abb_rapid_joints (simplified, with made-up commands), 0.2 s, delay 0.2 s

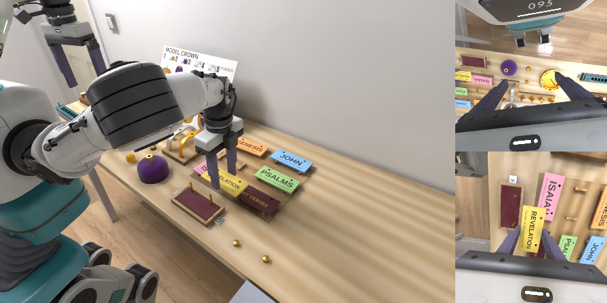R joints 15 123 -26 121 115 -67 120, 304 -453 80, 0 0 -100, 96 -27 0, 57. L joints 133 6 -85 88 -47 98 -92, 303 -41 297, 0 0 -100, 0 100 0, 128. Torso joints 303. Base. Camera -169 -718 580, 71 37 -60, 42 -90 -6
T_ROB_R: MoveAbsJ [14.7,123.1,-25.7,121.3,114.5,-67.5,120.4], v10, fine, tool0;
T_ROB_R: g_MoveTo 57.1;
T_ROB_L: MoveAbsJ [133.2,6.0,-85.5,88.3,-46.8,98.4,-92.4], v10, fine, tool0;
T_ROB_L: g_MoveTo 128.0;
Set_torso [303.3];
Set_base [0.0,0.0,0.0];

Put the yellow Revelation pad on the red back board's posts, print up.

T_ROB_R: MoveAbsJ [20.1,127.3,-29.5,131.5,114.9,-64.5,125.4], v300, fine, tool0;
T_ROB_R: g_MoveTo 53.1;
Set_base [-0.2,0.0,0.0];
